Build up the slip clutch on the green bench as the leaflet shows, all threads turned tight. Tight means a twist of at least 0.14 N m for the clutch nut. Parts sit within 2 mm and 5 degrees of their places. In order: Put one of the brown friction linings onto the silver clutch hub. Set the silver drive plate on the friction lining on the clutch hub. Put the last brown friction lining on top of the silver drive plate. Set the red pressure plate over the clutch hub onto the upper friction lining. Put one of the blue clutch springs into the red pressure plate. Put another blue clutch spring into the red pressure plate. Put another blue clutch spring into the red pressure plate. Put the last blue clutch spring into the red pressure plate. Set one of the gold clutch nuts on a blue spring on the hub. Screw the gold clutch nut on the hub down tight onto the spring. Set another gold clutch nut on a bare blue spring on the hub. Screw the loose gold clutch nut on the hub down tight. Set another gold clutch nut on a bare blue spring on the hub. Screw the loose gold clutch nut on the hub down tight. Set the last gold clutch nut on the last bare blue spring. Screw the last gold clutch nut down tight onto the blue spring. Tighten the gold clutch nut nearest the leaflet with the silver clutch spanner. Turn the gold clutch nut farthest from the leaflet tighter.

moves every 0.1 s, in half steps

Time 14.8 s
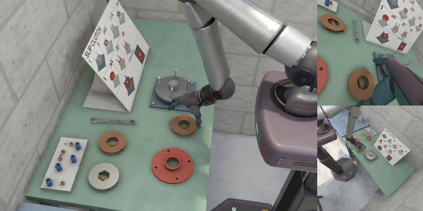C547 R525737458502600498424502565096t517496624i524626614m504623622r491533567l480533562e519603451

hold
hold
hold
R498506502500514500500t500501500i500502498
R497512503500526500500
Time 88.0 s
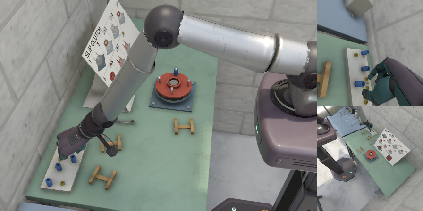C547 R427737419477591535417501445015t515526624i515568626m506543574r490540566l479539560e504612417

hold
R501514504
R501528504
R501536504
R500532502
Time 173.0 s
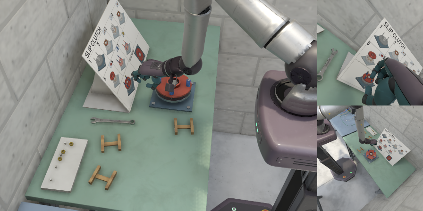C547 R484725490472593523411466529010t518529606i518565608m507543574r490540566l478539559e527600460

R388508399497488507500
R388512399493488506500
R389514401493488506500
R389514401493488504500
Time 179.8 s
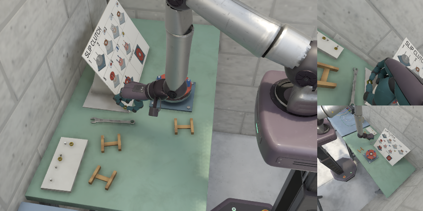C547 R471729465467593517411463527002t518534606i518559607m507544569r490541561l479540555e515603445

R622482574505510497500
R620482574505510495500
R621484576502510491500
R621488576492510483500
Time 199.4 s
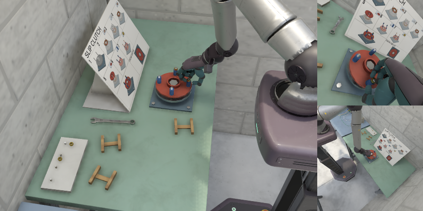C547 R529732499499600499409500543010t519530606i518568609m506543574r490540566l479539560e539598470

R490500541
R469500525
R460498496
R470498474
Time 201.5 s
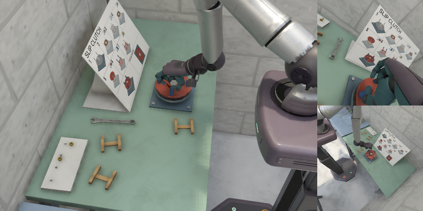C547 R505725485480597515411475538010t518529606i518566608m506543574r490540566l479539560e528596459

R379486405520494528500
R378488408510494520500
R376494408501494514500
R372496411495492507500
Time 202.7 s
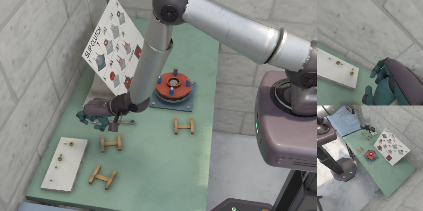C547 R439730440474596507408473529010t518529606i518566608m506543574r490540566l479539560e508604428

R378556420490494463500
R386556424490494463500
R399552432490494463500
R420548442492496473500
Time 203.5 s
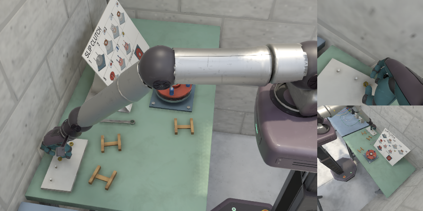C547 R414745422501600500404501526010t518529606i518566608m506543574r490540566l479539560e501629402

hold
R502498502
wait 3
R505498505
hold
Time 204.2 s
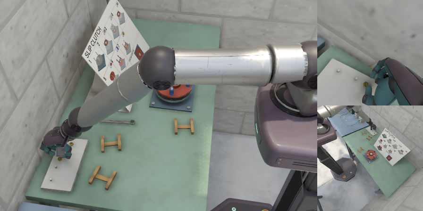C547 R414745422500600500404500526010t518529606i518566608m506543574r490540566l479539560e501630402

hold
hold
hold
R500512502
R500528502500502500500
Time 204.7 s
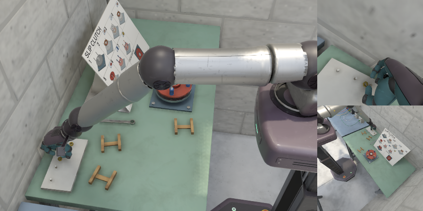C547 R414745423500600500404500526010t518529606i518566608m506543574r490540566l479539560e501630403

R500536502
R502534502
R502520502
hold
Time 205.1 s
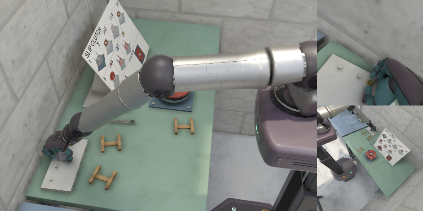C547 R414751423500600500404500527010t518529606i518565607m506543574r490540566l479539560e501636402

hold
hold
R504502501t500505500i500496501
R504504501
Ri500495500
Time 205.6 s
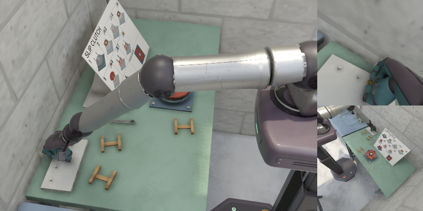C547 R414751423500600500404500527005t518533606i518562608m506543574r490540566l479539560e501636402

Rt500502500i500495500
hold
R506506501t500497500i501496500
Rt500498500i500499500
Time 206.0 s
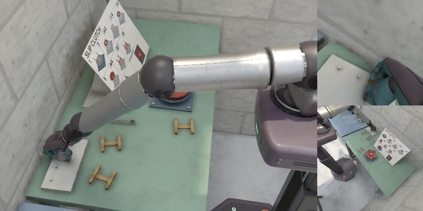C547 R413751423500600500404500527003t518533606i518559607m506543574r490540566l479539560e501636402

Rt500500499m500501498r500500498l500501498
R506506501t500502499i500499499m501500497r500500497l500500497
hold
R506506501i500498500m500500497r500500497l500500498
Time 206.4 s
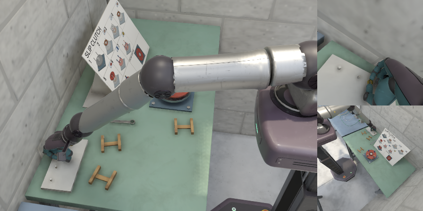C547 R413751423500600500404500527002t518533605i518559606m507543572r490540563l479539557e501637402

R506506501r500501498l500501498
Rm500500498
Rm500500498r500501499
R506508501
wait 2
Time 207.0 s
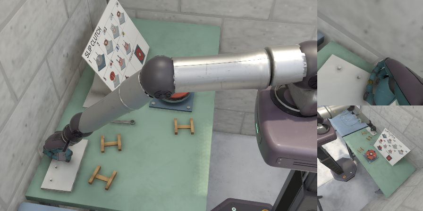C547 R413751423500600500404500527002t518534605i518559606m506543568r490541561l479540555e501637402

R504498501500500500500
R506496501
R509478504
R515456511t500501500i500498500
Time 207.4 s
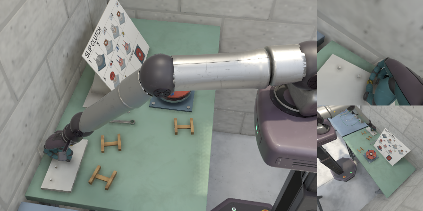C547 R414751423500600500404500527002t518534606i518559607m506543568r490541561l479540555e501635402

R536438535503502512500
R564432558507504523500
R589442579510504535500t500502499i500497499
R600448585510504539500
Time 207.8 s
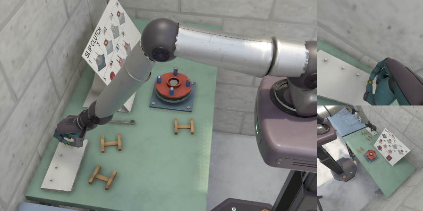C547 R424740434486599505406485529002t518534606i518558608m506543568r490541561l479540555e502619413

R605458588509504541500
R605460590508504539500
R606466592508504529500
R604470594508504517500
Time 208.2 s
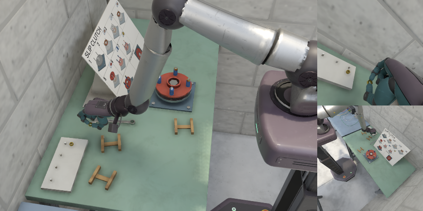C547 R439733447468594510411466530002t518534606i518558608m506543568r490541561l479540555e508611434

R603474597508506507500
R601478599506506501500
R601478597506508499500
R601478599507508496500
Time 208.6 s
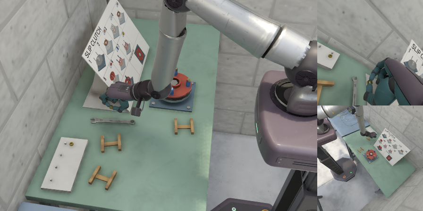C547 R458729466466593516413462532002t518534606i518558608m506543568r490541561l479540555e514606444

R603480597507508496500
R603482597505508495500
R601484597497506486500
R600486601489506478500
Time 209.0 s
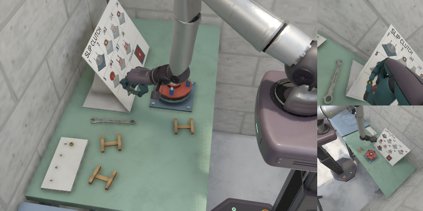C547 R475726483471594518413466535002t518534606i518558608m506543568r490541561l479540555e521601453

R598490602481506469500
R595494600476506466500
R588496594474506465500
R579498583476504464500
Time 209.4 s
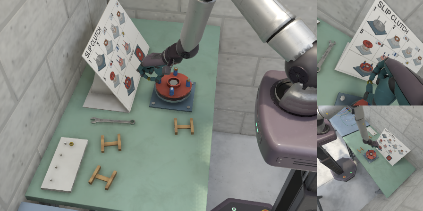C547 R491726499490599505410489541002t518534606i518558608m506543568r490541561l479540555e535594465

R566504568484504473500
R550510551
R531512528
R515506511500500498500
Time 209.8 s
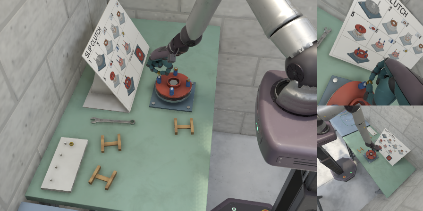C547 R500727507500600500410500543002t518534606i518558608m506543568r490541561l479540555e546594473

hold
hold
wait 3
R499500496
R499500494
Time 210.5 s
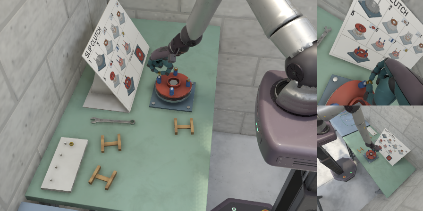C547 R500727507500600500410500543002t518534606i518558608m506543568r490541561l479540555e547594474

hold
R501498496
hold
hold
R502502498
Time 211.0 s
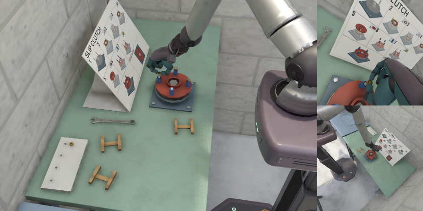C547 R499727507500600500410500543002t518534606i518558608m506543568r490541561l479540555e546594473

R502506498
R502510498
R502508500
R502508500
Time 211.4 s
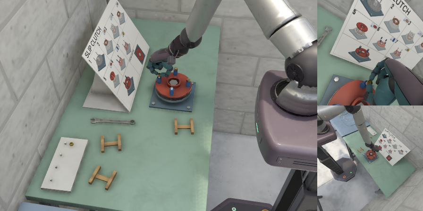C547 R499729507500600500410500543002t518534606i518558608m506543568r490541561l479540555e546595474

R502506500
R502506498
R502506498
hold
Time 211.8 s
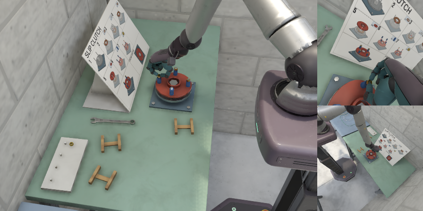C547 R499730507500600500410500543001t518534606i518558608m506543568r490541561l479540555e545596474

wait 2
Rt500501500i500498499
Rt500500501i500499500
Rt500498500i500502500
Rt500495500i500505500
Rt500495500
Rt500498500i499504500m500500501r500500501
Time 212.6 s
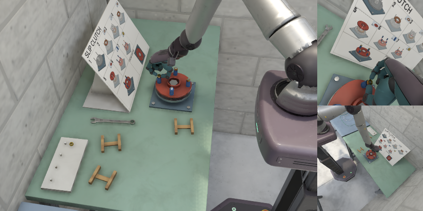C547 R499731507500600500410500543008t518530606i518562608m506543568r490541561l479540555e545597474

Rm500500503r500500502l500500502
Rm500500505r500499503
Rt500500501r500499503
Rr500500502l500500502
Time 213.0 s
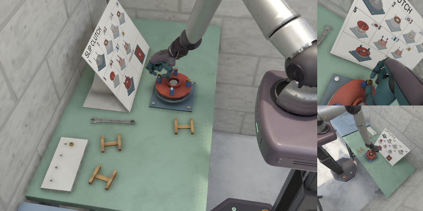C547 R499731507500600500410500543009t518530606i518564608m506543573r490540564l478540557e545597474

Rm500500502r500500502
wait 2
R518498490l501499501
R530498487
R525498503
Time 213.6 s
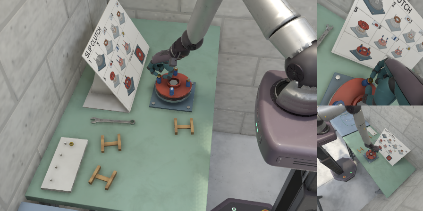C547 R501731506500600500410500543010t518530607i517566608m506543574r491540566l479539559e545596474

R509500521
R485500528
R465500518i501496499
R458498495i500499500
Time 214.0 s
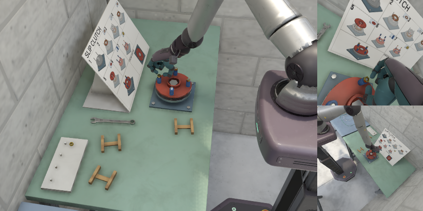C547 R501731509500600500410500543009t518530607i517565608m506543574r491540566l479539560e547597476

R468498474
R495496460
R515496458
R533498472t504502498
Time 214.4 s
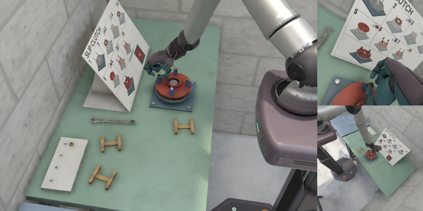C547 R498731505500600500409500542010t517529607i518564608m506543574r491540566l479539560e543596473

R545500499e509494502
R532500524e519502514
R513498540
R491500545t500500501i500498499
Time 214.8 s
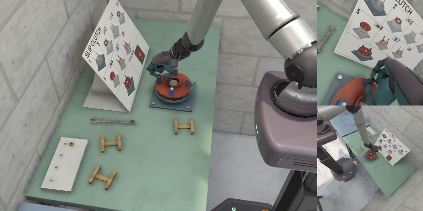C547 R501731506500600500409500542010t518530606i517567609m506543574r491540566l479539560e545596473

R469500525i500497498
R460498496i500499499
R468498474t499500500
R495498458
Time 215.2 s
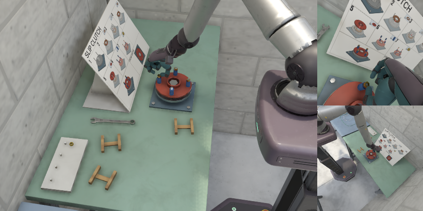C547 R498731509501600500410501543011t515528607i518564607m506543574r491540566l479539560e544598474

R515498456
R533498472t504502498
R545498499t502501499
R532498524t501500500
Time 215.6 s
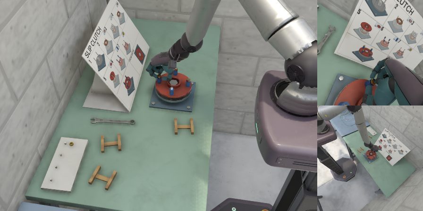C547 R501731503500600500409500542010t518530606i518566608m506543574r491540566l479539560e542596472

R513498540i500499500
R491500543
R469500525t499500500i500496499
R458498497i500499500
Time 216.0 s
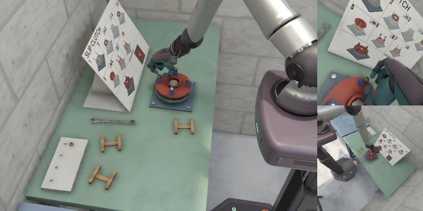C547 R500731509500600500410500543009t518529606i518565608m506543574r491540566l479539560e546597475

R468498474
R495498458t501501500
R515498456t505501499
R532498470t506502499
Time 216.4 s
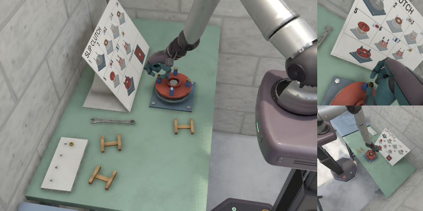C547 R498731505500600500409500543010t516529607i518564608m506543574r491540566l479539560e542597472

R545498499
R534500523t500501500
R513500540t499500500
R491500543
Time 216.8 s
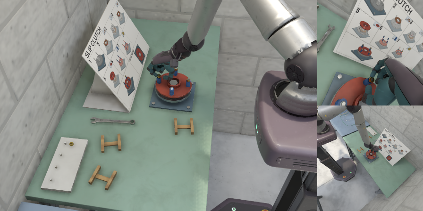C547 R502731506500600500409500542010t518530606i517568609m506543574r491540566l479539560e544596473

R466500524i500496498
R458498497i500499499
R467498472
R495498460
